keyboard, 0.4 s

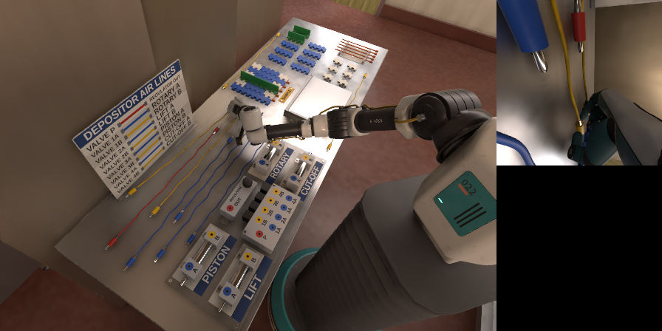R 35 836 879, 36 65 66, -88 0 48, 11, tips 17 28 106, 18 66 107, 6 44 74, -10 40 66, -21 39 60. Base. Camera 1688, 6 81 58, 100 -7 0

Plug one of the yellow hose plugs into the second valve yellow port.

> x7 thumb 1 4 0 index 2 -7 0
